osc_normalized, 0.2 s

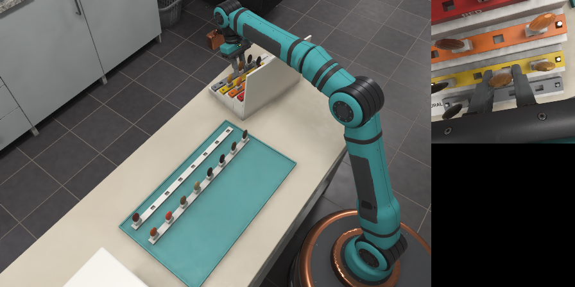R 842 -55 114, -34 2 -94, 6 100 0, 25. Base. Camera 150 753 1096, 42 -41 -81, -70 -72 0

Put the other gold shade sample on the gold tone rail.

[-0.006, 0.000, -0.033, 0.000, 0.000, 0.000, 0.69, 0.000, 0.000, 0.000]
